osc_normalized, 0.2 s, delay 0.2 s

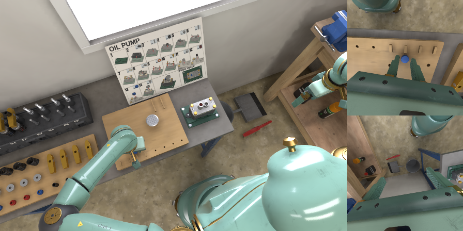R 310 -381 236, 0 0 -100, 0 100 0, 110. L 418 303 47, 0 0 -100, 19 98 0, 30. Base. Camera 189 211 953, 33 -13 -94, -38 -93 0

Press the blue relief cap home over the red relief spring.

[0.000, 0.000, 0.000, 0.000, 0.000, 0.000, -1.00, 0.001, 0.003, -0.006, 0.000, 0.000, 0.000, 0.46, 0.000, 0.000, 0.000]
